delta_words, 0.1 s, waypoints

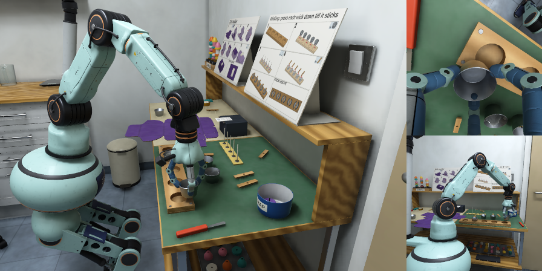R -47 434 681, 1 100 3, -21 -2 98, 48, tips 0 -31 146, 28 16 146, -28 16 146. Base. Camera 503, 0 38 93, 100 1 0

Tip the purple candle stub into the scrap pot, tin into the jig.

R left 30 down 7 away 9 tipaway 9 tipleft 2 close 14t500507497i489494497m510494497 B500500500
